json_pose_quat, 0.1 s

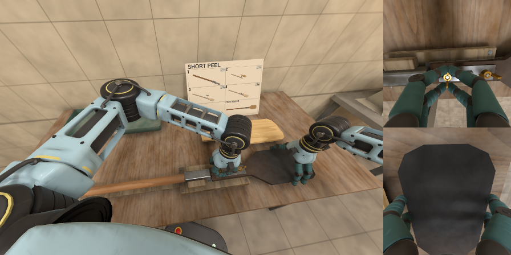R 468 -279 861, 0 0 -100, -91 -42 0, 112, tips 19 -77 124, 19 77 125, -19 77 125, -19 -77 125. L 349 -23 891, -1 0 -100, 37 -93 0, 0, tips 19 8 129, 19 -5 130, -19 -7 131, -19 7 130. Base. Head 17 49. Camera 129 23 1358, 63 20 -75, 30 -95 0
{"right": {"position": [0.468, -0.279, 0.861], "rotation": [0.002, -0.844, 0.536, -0.001], "gripper": 0.112, "thumb": [0.019, -0.077, 0.124], "index": [0.019, 0.077, 0.125], "middle": [-0.019, 0.077, 0.125], "ring": [-0.019, -0.077, 0.125]}, "left": {"position": [0.349, -0.023, 0.891], "rotation": [0.002, -0.982, -0.187, 0.003], "gripper": 0.000, "thumb": [0.019, 0.008, 0.129], "index": [0.019, -0.005, 0.130], "middle": [-0.019, -0.007, 0.131], "ring": [-0.019, 0.007, 0.130]}, "base": [0.000, 0.000, 0.000], "head": [0.301, 0.852]}

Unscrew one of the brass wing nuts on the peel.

{"right": {"position": [0.468, -0.279, 0.859], "thumb": [0.019, -0.064, 0.130], "index": [0.019, 0.053, 0.134], "middle": [-0.019, 0.052, 0.133], "ring": [-0.019, -0.051, 0.134]}, "left": {"position": [0.348, -0.025, 0.892], "rotation": [0.002, -0.855, -0.519, 0.000], "thumb": [0.019, -0.014, 0.116], "index": [0.019, 0.027, 0.105], "middle": [-0.019, 0.029, 0.104], "ring": [-0.019, -0.026, 0.105]}}
